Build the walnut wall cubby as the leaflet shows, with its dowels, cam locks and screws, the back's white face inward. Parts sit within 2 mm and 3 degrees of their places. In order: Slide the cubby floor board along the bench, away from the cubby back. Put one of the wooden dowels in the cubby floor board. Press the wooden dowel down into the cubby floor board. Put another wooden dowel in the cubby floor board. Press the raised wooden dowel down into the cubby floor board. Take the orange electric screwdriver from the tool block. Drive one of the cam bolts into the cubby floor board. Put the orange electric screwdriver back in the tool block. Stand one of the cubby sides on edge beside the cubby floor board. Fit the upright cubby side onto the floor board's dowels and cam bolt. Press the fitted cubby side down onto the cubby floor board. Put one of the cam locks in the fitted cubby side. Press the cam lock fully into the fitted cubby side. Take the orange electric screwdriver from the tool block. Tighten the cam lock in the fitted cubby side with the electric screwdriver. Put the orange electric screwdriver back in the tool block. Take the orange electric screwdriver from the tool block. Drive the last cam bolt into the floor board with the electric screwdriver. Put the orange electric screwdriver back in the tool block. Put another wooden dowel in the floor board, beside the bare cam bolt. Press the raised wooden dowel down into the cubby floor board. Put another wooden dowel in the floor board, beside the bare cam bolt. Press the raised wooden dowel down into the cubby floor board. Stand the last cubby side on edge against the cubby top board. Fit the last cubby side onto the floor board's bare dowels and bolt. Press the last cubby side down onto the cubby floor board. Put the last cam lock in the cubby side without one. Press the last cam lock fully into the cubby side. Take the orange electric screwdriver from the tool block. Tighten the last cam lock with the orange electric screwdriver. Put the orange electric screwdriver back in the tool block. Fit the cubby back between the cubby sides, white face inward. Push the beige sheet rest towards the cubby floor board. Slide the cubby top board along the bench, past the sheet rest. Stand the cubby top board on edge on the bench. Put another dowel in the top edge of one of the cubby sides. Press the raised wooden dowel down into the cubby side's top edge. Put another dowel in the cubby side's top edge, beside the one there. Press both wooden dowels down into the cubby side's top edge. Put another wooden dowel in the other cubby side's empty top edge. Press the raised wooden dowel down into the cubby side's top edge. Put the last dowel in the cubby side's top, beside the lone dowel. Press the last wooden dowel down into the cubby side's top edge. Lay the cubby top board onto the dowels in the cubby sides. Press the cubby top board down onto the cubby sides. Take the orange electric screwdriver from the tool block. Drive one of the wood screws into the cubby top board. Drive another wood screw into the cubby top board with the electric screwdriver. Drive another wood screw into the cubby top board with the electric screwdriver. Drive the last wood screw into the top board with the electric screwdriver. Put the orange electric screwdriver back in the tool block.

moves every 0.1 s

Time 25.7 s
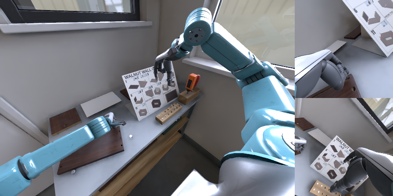C540 R517556354500600500445500584054t515498625i515589625m506543574e595541324 L453624340517596520544511411000t521456580i517453624m506456575e412569250 E465539

R526538521500510500500t500511500i500489500 L490471484504504503500i500499500e475486488
R528540522500511500500t500511500i500487500 L483475470507508505500e464491473
R529541522500511500500t500511500i500488500 L477479461509511506500i500501500e458492461
R529541522501511500500t500510500i500488500 L476480458510511506500e459492455
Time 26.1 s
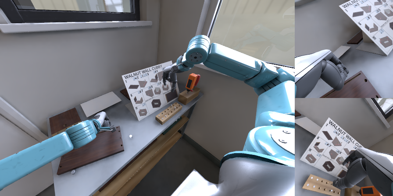C540 R527570362500600499457501590036t515509625i515577625m506543574e605542315 L448613331514596526536520409000t521456580i517452624m506456575e398564239 E465539

R529541523501512500500t500510500i500488500 L476481458510511506500i500501500e463492452
R529541523500512500500t500509500i500495500 L476481458509512506500i500499500e467491449
R529541523500511500500t500510500i500495500 L475481458509512506500e471489445
R529541523501511500500t500511500i500496500 L476481458510511506500e476488442
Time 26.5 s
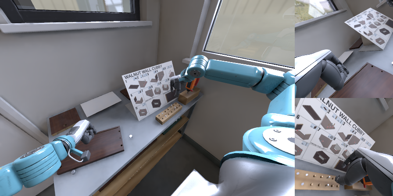C539 R541590373500600499475501597017t515522625i515566626m506543574e610541310 L436604312510591539516537409000t521456580i518454624m506456575e384561218 E465539

R527540522501511500500t500505499i501492499 L476481458510511506500
R526539520500510500500t502521493i504477491m500500498 L476481458509512506500i500498501
R519535515500507500500t500503500i500501500m500500501 L476482460509511506500
R511530509501504500500t501511497i501493497m500500499 L478483463509510506500
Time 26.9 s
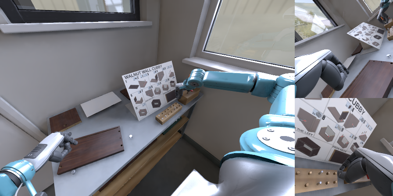C539 R551604381500600499488501599000t516537622i518550621m506543573e609543311 L428596297509587549500549413000t521456580i518454624m506456575e379555192 E465539

R505522504501502500500t499493503i497512504m500500501 L482486469507509505500i499499500
R502514501t499495501 L486490477505507503500
R500507500t499494502 L492494487503504501500
hold
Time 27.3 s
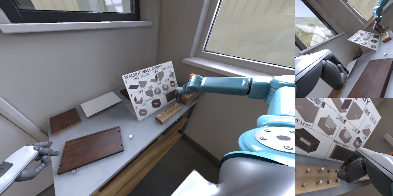C539 R552613382500600500490500600005t515532624i515561625m506543574e608544312 L421591285510582556487557419000t521456580i518454624m506456575e380551175 E465539

R500501500i500501500
hold
R500500500
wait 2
R499504503
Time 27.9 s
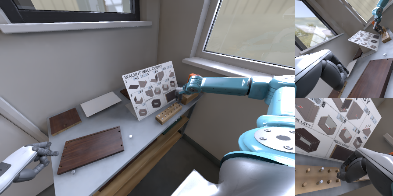C539 R552613382500600500490500600006t515531624i515562625m506543574e608544311 L420591285510582556487557419000t521456580i518454624m506456575e380551175 E465539

R499508504
R499511504500501499500
R500510502
R500509501
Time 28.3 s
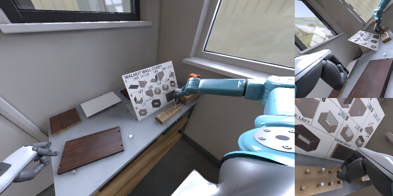C539 R552617384501600500491500600006t515531624i515562625m506543574e607546313 L420591285510582556487557419000t521456580i518454624m506456575e380551175 E465539

R500507500
R500504500
hold
hold
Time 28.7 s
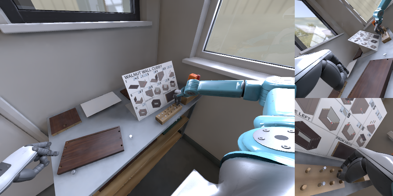C539 R552619384501600500491500600006t515531624i515562625m506543574e607547313 L420591285510582556487557419000t521456580i518454624m506456575e380551175 E465539

Rt500503500i500498500
Rt500505500i500495500
Rt500505500
Rt500505500i501495500
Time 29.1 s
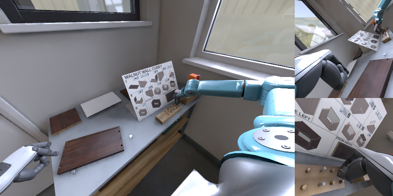C539 R552619384501600500491500600000t515536624i516558626m506543574e607547313 L420591285510582556487557419000t521456580i518454624m506456575e380551175 E465539

Rt500505500i501495500
Rt500501500i500498500
Rt501504498i501495498m500500499
R500501500t501509496i501491496m500500497
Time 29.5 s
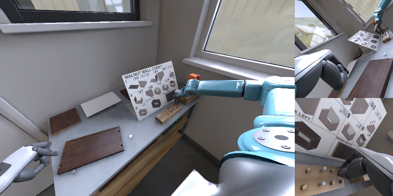C539 R552619384501600500491500600000t515537625i516556626m506543574e607547313 L420591285510582556487557419000t521456580i518454624m506456575e380551175 E465539

Rt501512495i502489495
Rt501511496i502490496m500500497
Rm500500497
Rt501509497i501491497m500500497
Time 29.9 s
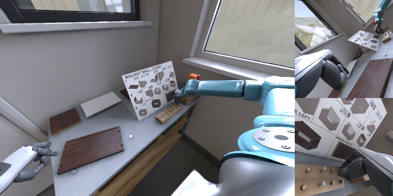C539 R552619384501600500491500600000t515538624i517555625m506544570e607547313 L420591285510582556487557419000t521456580i518454624m506456575e380551175 E465539

Rt500505499i500495499m500500497
Ri502495498m500500497
Rt500506499i502494498
hold
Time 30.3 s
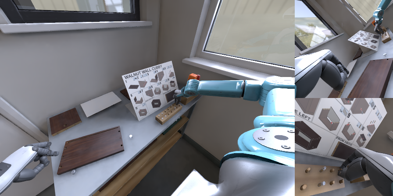C539 R552619384501600500491500600000t515537624i517556625m506544567e607547313 L420591285510582556487557419000t521456580i518454624m506456575e380551175 E465539

hold
Rt501506499
hold
hold
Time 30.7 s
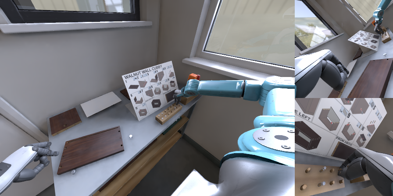C539 R552619384501600500491500600000t515538625i517556625m506544566e607547313 L420591285510582557487557419000t521456580i518454624m506456575e380551175 E465539

hold
hold
hold
R500495500
